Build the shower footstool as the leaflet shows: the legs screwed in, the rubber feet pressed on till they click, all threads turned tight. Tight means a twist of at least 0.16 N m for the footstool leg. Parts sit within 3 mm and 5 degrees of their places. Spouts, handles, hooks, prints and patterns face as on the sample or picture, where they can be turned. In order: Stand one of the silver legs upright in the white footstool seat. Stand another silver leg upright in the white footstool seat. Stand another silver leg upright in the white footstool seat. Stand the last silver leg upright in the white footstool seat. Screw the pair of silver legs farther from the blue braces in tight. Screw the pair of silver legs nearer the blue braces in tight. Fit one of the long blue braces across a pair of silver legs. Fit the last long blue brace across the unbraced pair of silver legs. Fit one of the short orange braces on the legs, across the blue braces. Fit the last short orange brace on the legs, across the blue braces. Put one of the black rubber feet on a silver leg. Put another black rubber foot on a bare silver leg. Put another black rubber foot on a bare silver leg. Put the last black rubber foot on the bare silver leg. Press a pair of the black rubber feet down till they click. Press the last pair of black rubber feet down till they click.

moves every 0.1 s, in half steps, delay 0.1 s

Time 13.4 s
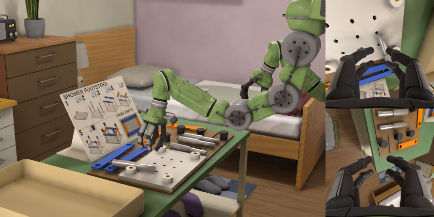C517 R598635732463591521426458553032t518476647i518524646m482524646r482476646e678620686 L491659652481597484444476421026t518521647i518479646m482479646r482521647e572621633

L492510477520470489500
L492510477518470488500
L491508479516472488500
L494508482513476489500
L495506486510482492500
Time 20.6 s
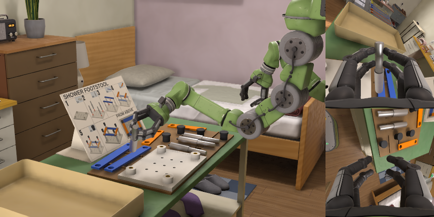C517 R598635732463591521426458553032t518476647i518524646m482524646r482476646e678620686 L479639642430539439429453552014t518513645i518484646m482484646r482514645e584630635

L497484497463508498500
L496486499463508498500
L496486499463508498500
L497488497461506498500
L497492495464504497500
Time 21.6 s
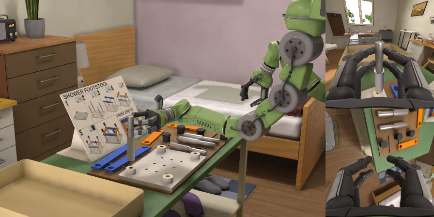C517 R598635732463591521426458553032t518476647i518524646m482524646r482476646e678620686 L476635641425502434434498575014t518513645i518484646m482484646r482514645e585631636

hold
hold
hold
L502502499
L502504501
L502510501498500501500
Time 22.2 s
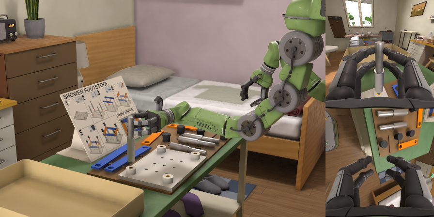C517 R598635732463591521426458553032t518476647i518524646m482524646r482476646e678620686 L476635641425500434434500575014t518513645i518484646m482484646r482514645e585631636

L501514502
L502516501
L502514501498500499500
L504514499
L504512499
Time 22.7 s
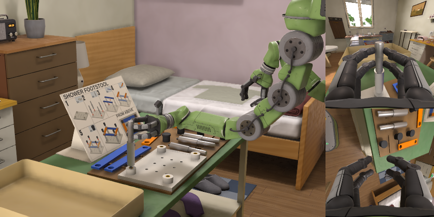C517 R598635732463591521426458553032t518476647i518524646m482524646r482476646e678620686 L475639641425499434434502575014t518513645i518484646m482484646r482514645e584631636

L502508501
L502506501
hold
hold
Lt500478489i500536479m500536479r500467482
Lt500492497i500514495m500514495r500488496
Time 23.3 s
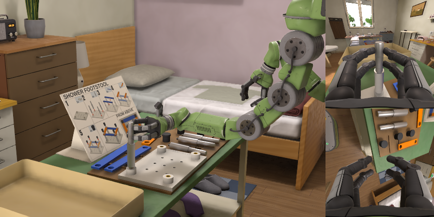C517 R599635732463591521426458553032t518476647i518524646m482524646r482476646e678620686 L476640641425498434434502575014t519513645i518484646m482484646r482514645e584631637

Lt500501500i500499500m500500501r500501500
Lt500501500m500499500
Lt500502500i500499500m500499500r500501500
L501504498i500499499m500499499r500501499
Lt500506500i500495500m500495499r500506500
Lt500507500i500493500m500493499r500508500
Lt500507500m500494500r500507501
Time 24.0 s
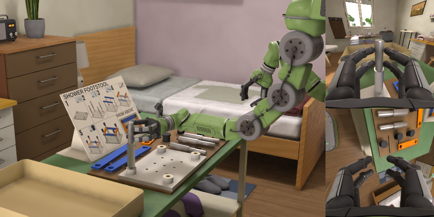C517 R598635732463591521426458553032t518476647i518524646m482524646r482476646e678620686 L476641641425499434434502575022t519517646i518480646m482480646r482517646e584631637

Li500498501m500497501
L504496501
L511496507i500501500r500501500
L519494513502500501500t500501501
L532492527506500502500
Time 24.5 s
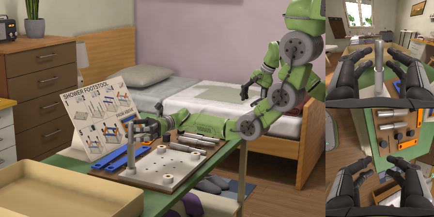C517 R598635732463591521426458553032t518476647i518524646m482524646r482476646e678620686 L476641641425499434434502575033t519524646i518475647m482475647r482524647e584631637

L544492539510500501500
L545496541521500499500e516506510
L541498540529498499500e511504511
L533500538535498501500e505498514
L526502534537496502500
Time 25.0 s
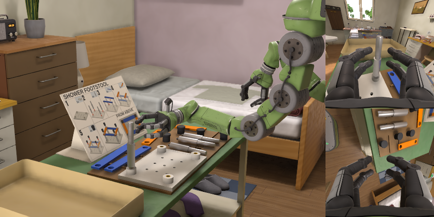C517 R598635732463591521426458553032t518476647i518524646m482524646r482476646e677620686 L486640651425509435434490575034t519525647i518476647m482475647r482524646e589632638

L525504529537494500500
L525504529537492500500
L525504529537492500500
L525504529537492500500
L525504531537490500500
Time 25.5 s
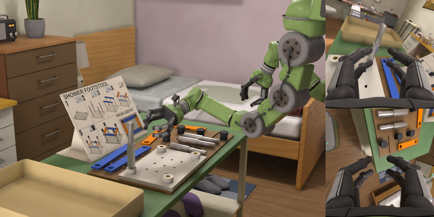C517 R598635732463591521426458553032t518476647i518524646m482524646r482476646e677620686 L492642659427528437431468565034t519525647i518476647m482475647r482525646e589631642

L523506531535488499500
L523506529536486497500
L524506527536486497500
L524508527534486497500
L523508529534484497500
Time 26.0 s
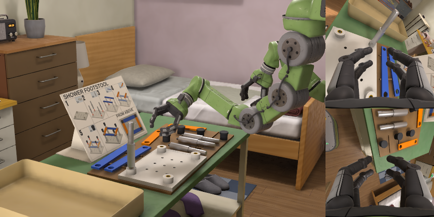C517 R598635732463591521426458553032t518476647i518524646m482524646r482476646e677620686 L499645669435551444425449541034t519525647i518476647m482475647r482525646e588628645

L523510529534482497500
L522510527534482497500
L522510527532480496500
L522512527533480494500
L522512527531480494500
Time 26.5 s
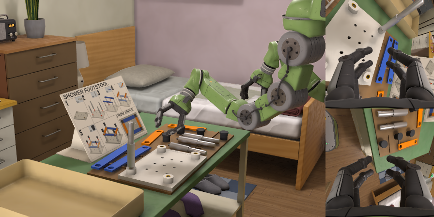C517 R598635732463591521426458553032t518476647i518524646m482524646r482476646e677620686 L505649677445569452419443512034t519525647i518476647m482475647r482525646e587625648

L522514527531478494500
L522514527531478494500
L520514526529476491500
L522516525527476491500
L522514527527476491500
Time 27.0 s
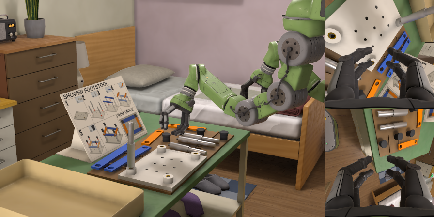C517 R598635732463591521426458553032t518476647i518524646m482524646r482476646e677620686 L511653684458583464416449479034t519525647i518476647m482475647r482525646e585622650

L522516527527476491500
L520516526525474490500
L520518524526472488500
L520518524524474488500
L520520524522474487500
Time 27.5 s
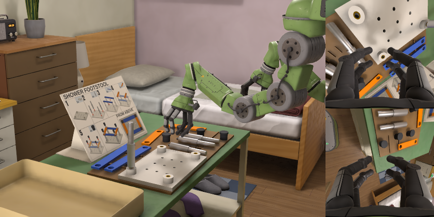C517 R598635732463591521426458553032t518476647i518524646m482524646r482476646e677620686 L517658691472593475420463452034t519525647i518476647m482475647r482525646e583620650

L520520524523472485500
L520518524523472485500
L520518524521472485500
L520518524519474484500
L519516522516476486500
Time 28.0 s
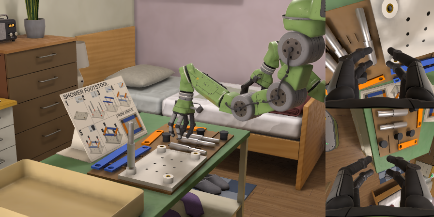C517 R598635732463591521426458553032t518476647i518524646m482524646r482476646e677620686 L522663699488599490433485428034t519525647i518476647m482475647r482525646e581618650

L514512516513480489500
L510508511508488492500
L505502503503494495500
Le498512501
hold
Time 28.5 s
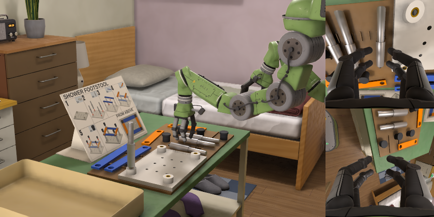C517 R598635732463591521426458553032t518476647i518524646m482524646r482476646e677620686 L526667704500600500446500416034t519525647i518476647m482475647r482525646e579617649

hold
L501508498
L499518498
L498528499499500502500
L498534499
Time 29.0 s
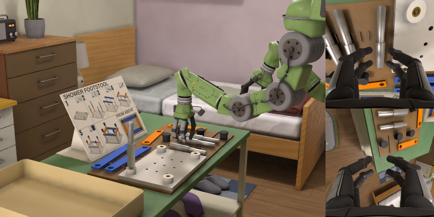C517 R598635732463591521426458553032t518476647i518524646m482524646r482476646e677620686 L526669704500600500446500416034t519525647i518476647m482475647r482525646e579618649

L499536498
L501532498
L502524499
L502514499
L502506499
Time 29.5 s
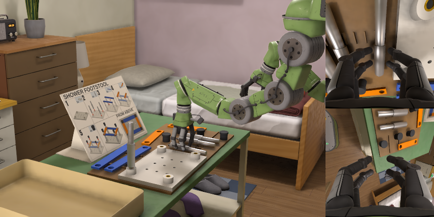C517 R598635732463591521426458553032t518476647i518524646m482524646r482476646e677620686 L525678704500600500446500416034t519525647i518476647m482475647r482525646e579621649

hold
hold
Lt500494500i500505500m500505500r500495500
hold
Lt500494500i500505500m500506500
Lt500499500i500501500m500506500r500495500
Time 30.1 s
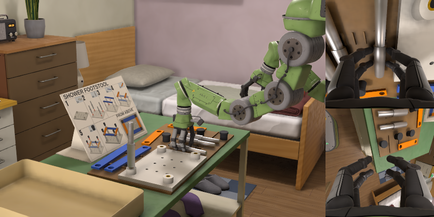C517 R598635732463591521426458553032t518476647i518524646m482524646r482476646e677620686 L525679704500600500446500416027t519521647i518478647m482478647r482522646e580621649

Lt500493497i500510497m500510497r500491497
Lt500479491i500528487m500527487r500473488
Lt500468483i500543475m500542474r500459475
Lt500466481i500545471m500545470r500455471
L501494498m500544471
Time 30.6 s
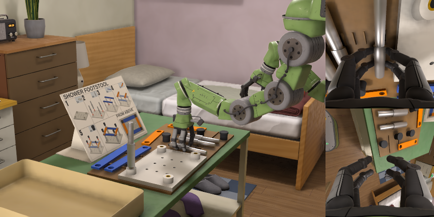C517 R598635732463591521426458553032t518476647i518524646m482524646r482476646e677620686 L525679704500600500446500416022t519518646i518481646m482481646r482519646e580621649

L501484498m500544472
L501468496499500502500
L501450490495504503500
L499444479487512503500
L495448465480518505500
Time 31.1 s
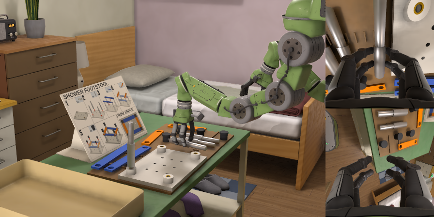C517 R598635732463591521426458553032t518476647i518524646m482524646r482476646e677620686 L525671702498600498444497417021t519518646i518481646m482481646r482518646e580620649

L493460457474520505500
L494470453472522505500
L492476452470524504500
L492478452468526504500
L492478452468524502500
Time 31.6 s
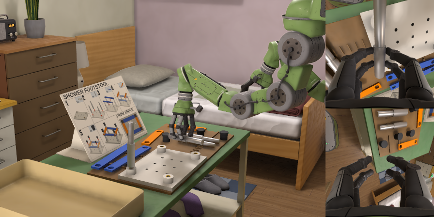C517 R598635732463591521426458553032t518476647i518524646m482524646r482476646e677620686 L522662690491596475430476433021t519518646i518481646m482481646r482518646e580616650

Re498502501 L493478450469522500500e503480503
L493478450467522499500
L494480451467522499500
L493482450468522498500
L493482450468522498500
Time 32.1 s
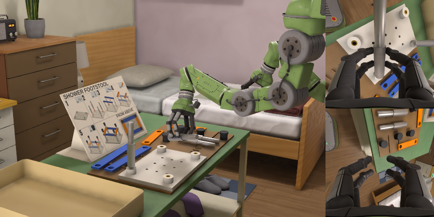C517 R598635732463591521426458553032t518476647i518524646m482524646r482476646e677620686 L520657676483585451418460459021t519518646i518481646m482481646r482518646e581614650

L493484450466520495500
L493486450466518495500
L491486448466518495500
L493490448465518493500
L493490448465516491500
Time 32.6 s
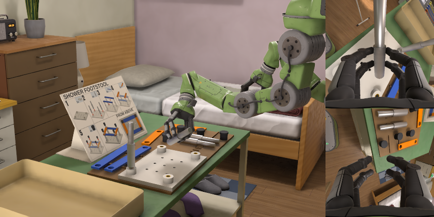C517 R598635732463591521426458553032t518476647i518524646m482524646r482476646e677620686 L517653662476568431411456488021t519518646i518481646m482481646r482518646e583615648

L492492446465514491500
L492494446465514491500
L491494448465512491500
L491496448463512490500
L492498446464510488500
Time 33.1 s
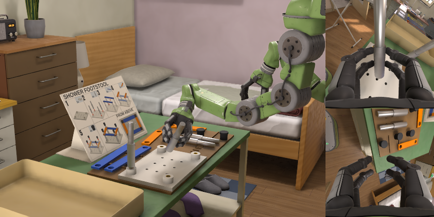C517 R598635732463591521426458553032t518476647i518524646m482524646r482476646e677620686 L514650648471546416407465513021t519518646i518481646m482481646r482518646e585621645

L492500444464510488500
L492498446464508488500
L492500446464506486500
L492500446464506486500
L491506448466506487500
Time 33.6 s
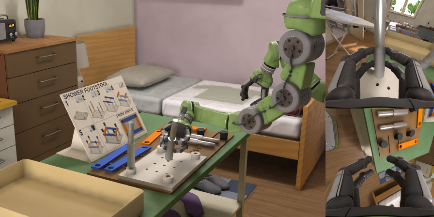C517 R598635732463591521426458553032t518476647i518524646m482524646r482476646e677620686 L511650633469520407406484528021t519518646i518481646m482481646r482518646e586627640

L493512450468504489500
L496516462473502491500
L498516475483500493500
L499512487490500497500
L502504494
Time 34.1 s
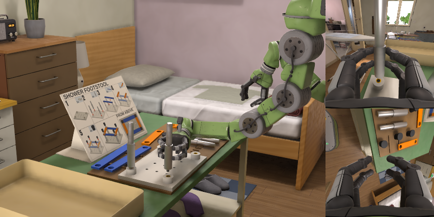C517 R598635732463591521426458553032t518476647i518524646m482524646r482476646e677620686 L509653623468501405405499532021t519518646i518481646m482481646r482518646e586629636

hold
hold
hold
L502500501
L502504501501500498500
L501508502501500496500
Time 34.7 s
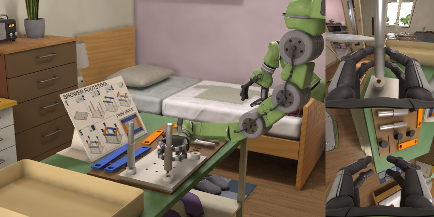C517 R598635732463591521426458553032t518476647i518524646m482524646r482476646e677620686 L509654623467500405405500533021t519518646i518481646m482481646r482518646e586629636

L501510502501500496500
L502512501
L502514501
L502512501
L502510499
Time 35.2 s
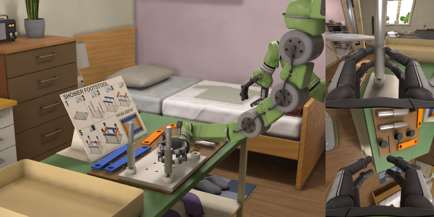C517 R598635732463591521426458553032t518476647i518524646m482524646r482476646e677620686 L509657623467501405405502533021t519518646i518481646m482481646r482518646e585629637

L502512499
L502512499t499468482i500545471m500544471r500457472
hold
hold
L501508496
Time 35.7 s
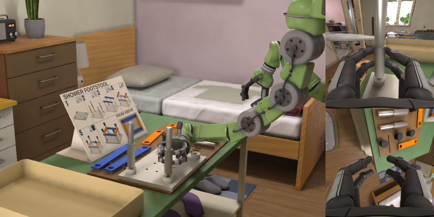C517 R599635732463591521426458553032t518476647i518524646m482524646r482476646e677620686 L509657624468500405405501532021t519518646i518481646m482481646r482518646e584629638

L503502497
L503494497
L503484497
L501478498
L502482499
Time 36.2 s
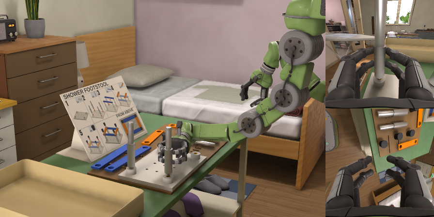C517 R598635732463591521426458553032t518476647i518524646m482524646r482476646e677620686 L509657624467501405405502533021t518518646i518481646m482481646r482518645e586629637

hold
hold
hold
hold
hold
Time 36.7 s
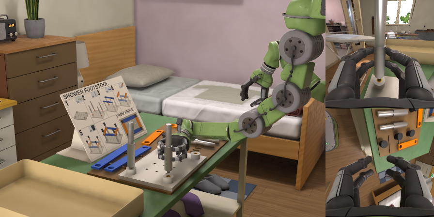C517 R598635732463591521426458553032t518476647i518524646m482524646r482476646e677620686 L509654623467501405405502533021t518518646i518481646m482481646r482518645e586629637

hold
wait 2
L501502498
L501504496
L503508497
L503510497
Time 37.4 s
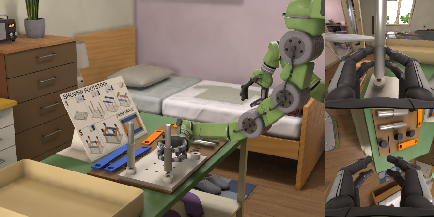C517 R598635732463591521426458553032t518476647i518524646m482524646r482476646e677620686 L508655623467501405405502533021t518518646i518481646m482481646r482518645e586629637

L502512499
L502512499
L502512501
L502510501
L502506499
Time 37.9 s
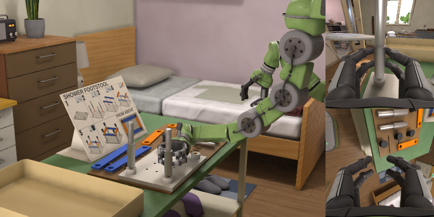C517 R598635732463591521426458553032t518476647i518524646m482524646r482476646e677620686 L509658623467501405405502533021t518518646i518481646m482481646r482518645e585629637

L502504499500500500500
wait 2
Rt500499500i500501500m500501500r500499500 Lt500475489i500536481m500536481r500465482
Lt500491497i500514496m500513496r500487496
R502500501 Lt500501500i500500501m500500501r500500501
R505500512504496499500 L504502507i500499500m500499500r500501500
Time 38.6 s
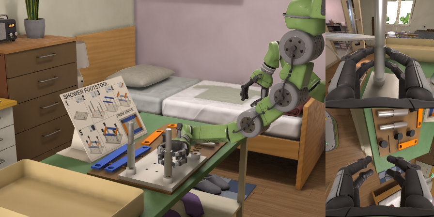C517 R599635732463591521426458553033t518475647i518524646m482524646r482476646e677620686 L509658623467500405405501533023t519519646i518480646m482480646r482519646e584629638

R510502525507492496500 L509500519i500500499r500500499
R518506548514486493500 L516494540504500501500m500501499
R525508571519480491500 L522490556507500504500i500501500
R530512582522476487500 L527488563514500508500t500501500r500500501
R531512587522474487500 L529492564524498511500m500499500r500501501
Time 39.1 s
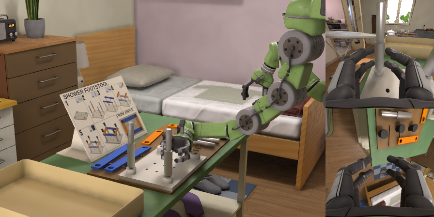C517 R602637742465590526420457541033t518475647i518525646m482525646r482475646e677620688 L511658631467502406406500533024t518519646i518480646m482480646r482519645e585628641

R531512587524476486500 L529494562530496512500i500500501
R531510585524476486500 L528498559534496513500i500499500r500501500
R534510582523476485500 L526500557535494516500t500501500
R537512580523476483500 L527502555535492516500
R542512577523476483500 L529502555534492513500
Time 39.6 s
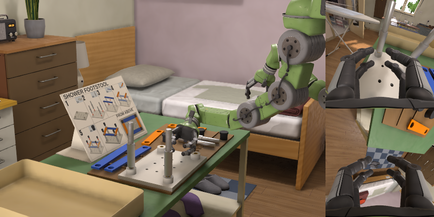C517 R610640766470588536408463513033t518475647i518525646m482525646r482475646e675621693 L519658648468524408406480528025t518520646i518479647m482479646r482521646e586624647

R544514574523476483500 L529502555534490513500
R550514569524476481500 L526502557534488513500
R555514566522476481500 L527502555534488511500
R560512563522478481500 L527502555534488511500
R565514559522478481500 L527504555534486511500
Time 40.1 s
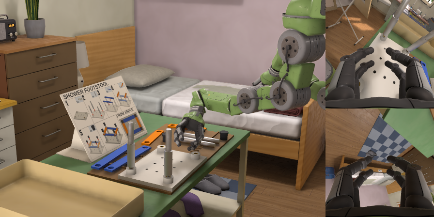C517 R624644788475584548403481482033t518475647i518525646m482525646r482475646e676622697 L527660665472550418408462508026t518521646i518479646m482479646r482521646e587612654

R570514556522478479500 L527504555534484511500
R572514554520478478500 L527502555533484509500
R571512552520480478500e514498502 L526502557533484509500
R566512547518482480500 L525504554533482509500
R549510534514486485500 L525504552533480507500
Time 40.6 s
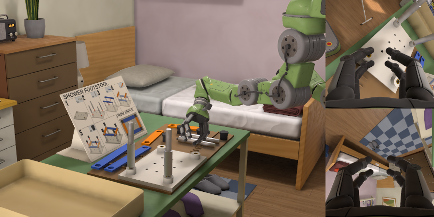C517 R642648804480579558408505462033t518475647i518525646m482525646r482475646e680623699 L534661681477570433413454482026t518521646i518479646m482479646r482521646e588606657

R532506521509490490500 L525504552531480506500
R516502508 L527504555532480504500
R504500499502500499500 L527504555532480504500
L525504554532480504500
L525504552531478502500
